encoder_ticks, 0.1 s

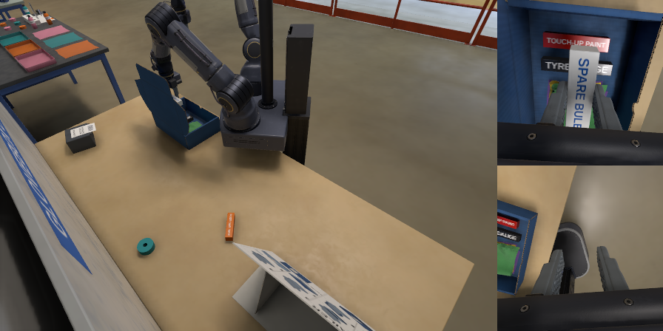R joints -12 14 -18 90 -16 75 8, 446 -307 1147, 0 0 -100, -17 -98 0, 38. L joints -27 51 6 92 -28 51 17, 448 -30 955, -1 -1 -100, -56 -83 1, 27. Torso joints 587. Base. Camera -198 1098 1675, 18 -69 -70, -98 -19 -6
1913,2212,1841,3068,1866,2905,2142,38,1744,2634,2112,3096,1732,2625,2241,27,587,0,0,2048

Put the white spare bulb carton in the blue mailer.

1913,2212,1841,3068,1866,2905,2142,38,1747,2641,2109,3097,1728,2616,2240,19,587,0,0,2048
